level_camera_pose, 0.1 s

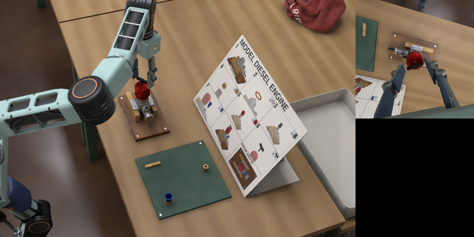R -54 1203 1179, 0 100 0, -77 0 63, 55. Base. Camera 1382, 4 76 64, 100 -5 0
R486801545500600500423500563055 B500500500

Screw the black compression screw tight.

R486801545500600500416500554032
